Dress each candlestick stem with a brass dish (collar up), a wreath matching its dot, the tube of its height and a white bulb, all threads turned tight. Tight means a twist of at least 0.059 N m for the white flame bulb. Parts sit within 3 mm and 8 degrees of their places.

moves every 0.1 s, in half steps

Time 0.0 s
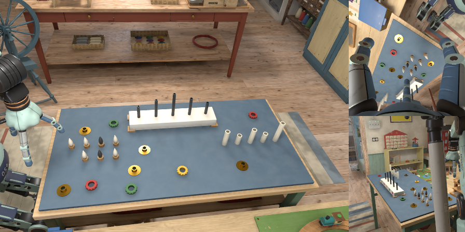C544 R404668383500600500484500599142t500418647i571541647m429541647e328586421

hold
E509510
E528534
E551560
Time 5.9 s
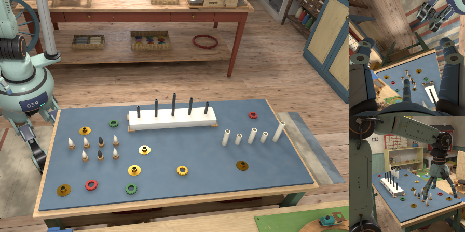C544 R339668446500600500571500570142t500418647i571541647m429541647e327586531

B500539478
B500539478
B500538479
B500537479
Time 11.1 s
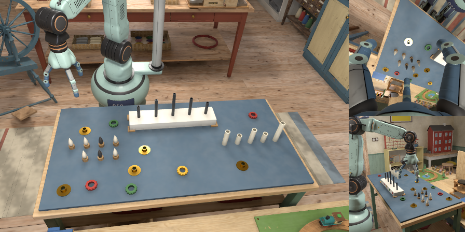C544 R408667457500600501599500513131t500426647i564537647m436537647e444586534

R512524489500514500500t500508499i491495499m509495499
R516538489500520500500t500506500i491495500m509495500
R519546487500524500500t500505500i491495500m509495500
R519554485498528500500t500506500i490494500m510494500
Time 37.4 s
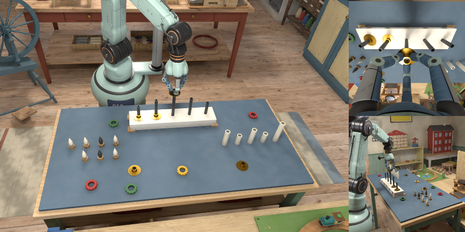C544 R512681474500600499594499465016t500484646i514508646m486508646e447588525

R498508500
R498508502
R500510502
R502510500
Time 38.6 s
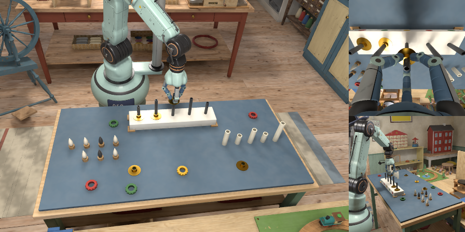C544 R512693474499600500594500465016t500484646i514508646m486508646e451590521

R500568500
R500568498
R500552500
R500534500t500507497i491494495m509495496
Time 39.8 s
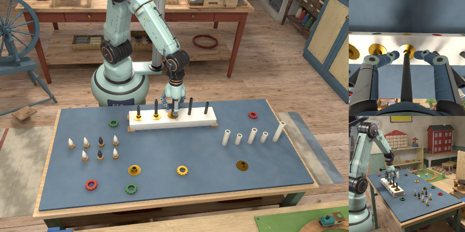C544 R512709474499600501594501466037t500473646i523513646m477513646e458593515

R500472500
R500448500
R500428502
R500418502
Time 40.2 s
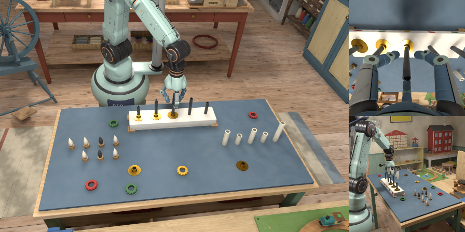C544 R512696474500600500594500466038t500473646i523514646m477513646e453590519

R500416500
R496422492
R487440473
R474462449
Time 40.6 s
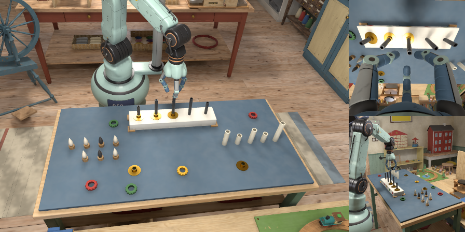C544 R511681472500600500594500466038t500473646i523514646m477513646e448589523

R460490420
R451512400
R447524392498502500500
R447532392
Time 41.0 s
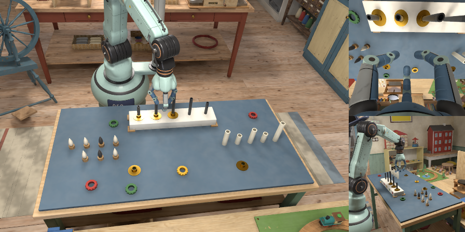C544 R501682452500600501594500466038t500473646i523514646m477513646e451591517

R447538392
R447542394
R449546396
R449550398
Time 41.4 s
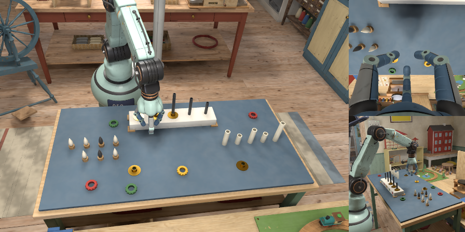C544 R488692426500600501594500465038t500473646i523514646m477513646e455598502

R449556400
R454564406
R458574414496502500500
R467578429
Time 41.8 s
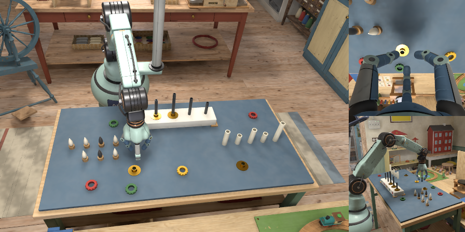C544 R478707406500600501594500465038t500473646i523514646m477513646e455610485

R478568459
R491548482
R498524494
hold
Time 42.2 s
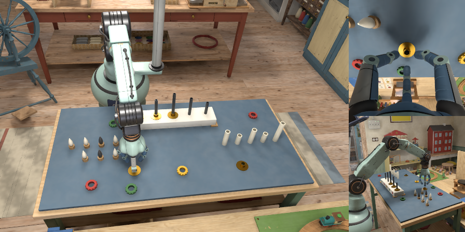C544 R476715402500600500594500465038t500473646i523514646m477513646e455616479

hold
hold
R502516500
R500532500
R500536500
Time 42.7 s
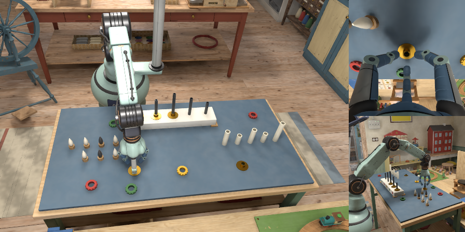C544 R476718402500600500594500465038t500473646i523514646m477513646e456617478

R500530500t500506500i496497500m505497500
R500524500t500512500i491494500m510494500
R500518500i491494500
Rt500502499i497498499m503498499
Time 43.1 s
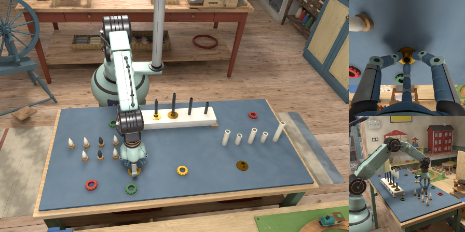C544 R476724402500600500594500465024t500481647i518510646m483510647e456619476

R500502500t500505497i493496496m507496496
Rt500509496i489494494m511494494
Rt500510496i488493494m512493494
hold
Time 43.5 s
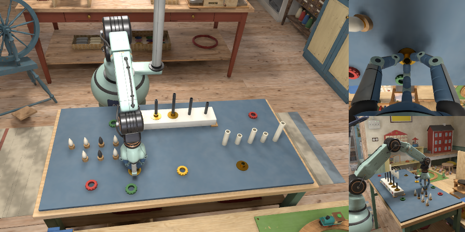C544 R476724402500600500594500465016t500484645i515508645m486508645e456619476

hold
R500496500
R502482504
R506464510
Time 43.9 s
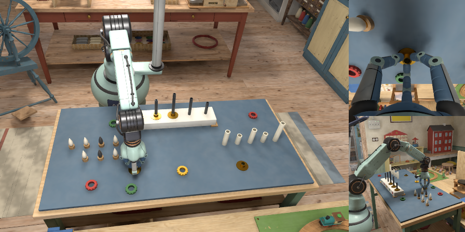C544 R476723403500600500594500465016t500484645i514508645m486508645e456618477

R521448529
R540438550
R555440570
R566448579
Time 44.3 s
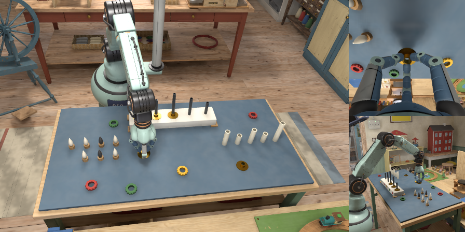C544 R486709415500600499594500465016t500484645i514508645m486508645e457609487

R572456579
R578460579
R582464578
R584468576
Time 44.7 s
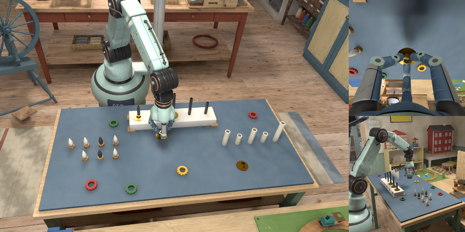C544 R503701432500600499594500465016t500484645i514508645m486508645e460601498

R587470574
R589474574
R589476570
R593478566
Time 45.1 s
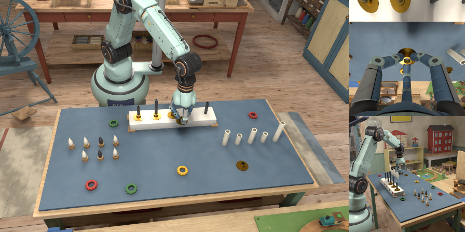C544 R521695446499600499594500465016t500484645i514508645m486508645e465599505

R595480568
R595484566
R593490566
R587496568
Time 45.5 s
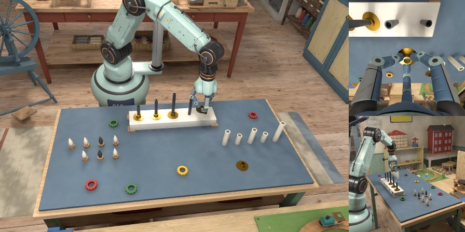C544 R544692463499600499594500465016t500484645i514508645m487508645e474601508

R565506563500500500500
R539514554
R516514537
R505508520
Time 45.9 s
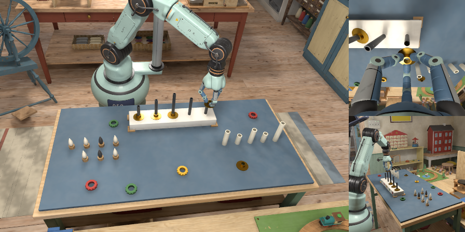C544 R552694473499600498594500465016t500484645i514508645m487508645e479602511

R500502508i489495495
hold
hold
hold
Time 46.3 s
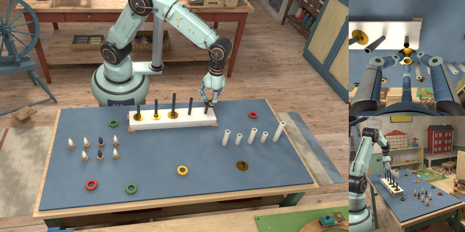C544 R552694474499600499594500465016t500484645i514508645m486508645e479602511

R496502510
R495504520
R495506526
R495508524
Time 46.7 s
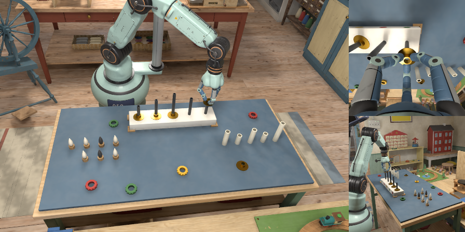C544 R551695478499600499594500465016t500484645i514508645m486508645e477601512

R497508516
R498508508
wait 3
R500500500
hold
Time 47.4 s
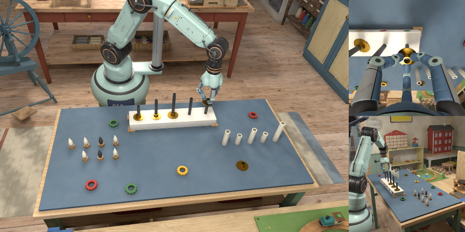C544 R550697480499600499594500465016t500484645i514508645m486508645e477600513

R500504500
R500506500
R500508500
R500510500
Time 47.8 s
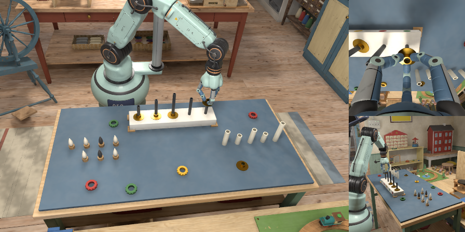C544 R550698480499600499594500465016t500484645i514508645m486508645e478600513

R500508500
R500504500
hold
hold
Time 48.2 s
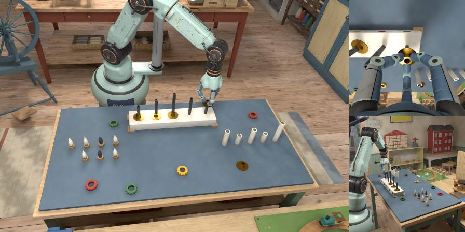C544 R550699480499600499594500465016t500484645i514508645m486508645e478601512

R500520500
R500540500502500500500
R500554500
R500558500
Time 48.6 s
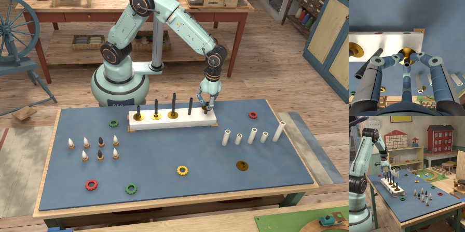C544 R550707480499600500594501465016t500484645i514508645m486508645e480603511

R500548500
R500532500500500500500t500506497i492495496m508496496
R500514500500498500500t500502499i497498499m503499499
R500504500500496500500t500499500i501501500m499500500
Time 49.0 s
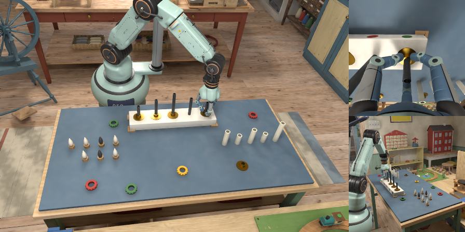C544 R550714480499600500594501465016t500484645i514508645m486508645e483605509

Rt500497500i503502500m497501500
Rt500495500i504503500m496502500
Rt500491500i508505500m492505500
Rt500492501i506503501m493504501
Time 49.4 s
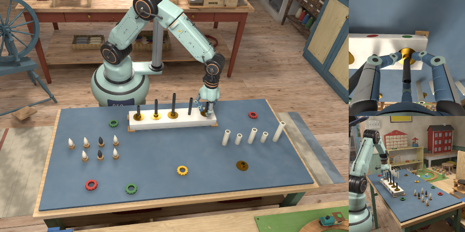C544 R551715480499600500594501466027t500478646i519511645m482510645e483605509

Rt500495501i504502501m495503501
R500494500
R498474500
R498452500
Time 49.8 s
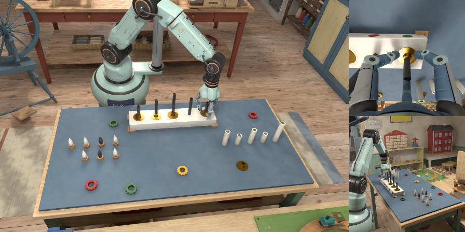C544 R550712480499600500594501466037t500473647i523513646m477513646e482604510

R500432500
R500420496t500493500i507504500m493504500
R493422482t500490500i509505500m491506500
R486432461m492505500
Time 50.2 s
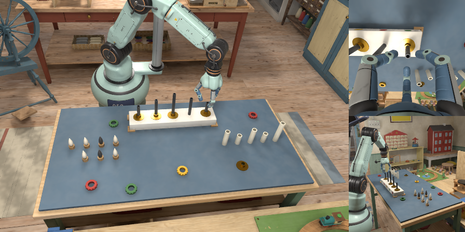C544 R550696479499600500594501466048t500468647i528516646m472516646e477600512

R475458427
R467484399
R463504390
R461518388500502500500
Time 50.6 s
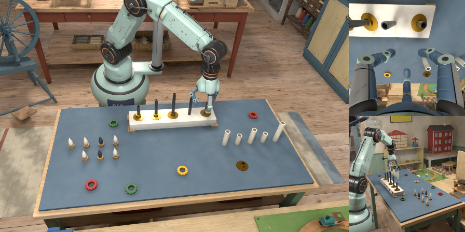C544 R544690462499600500594501466057t500463647i532518646m468519647e475602506

R461526390
R461530390
R463534394
R463538394
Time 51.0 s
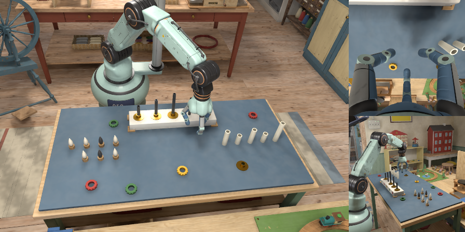C544 R535696438500600501594501466057t500463647i532518646m468519647e477611494

R463544394
R465548395
R468554403498502500500
R470556415
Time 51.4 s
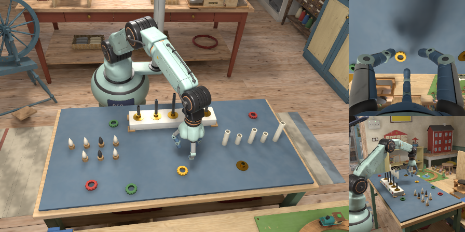C544 R527706415499600501594501465057t500463647i532518646m468519647e478625481

R479552441
R491542468
R497522488
hold
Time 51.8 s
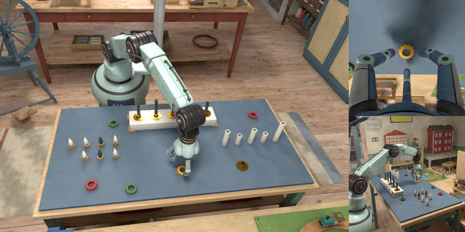C544 R523716403499600501594501465058t500463647i532518646m468519647e479633475

hold
hold
R500516500
R498530502
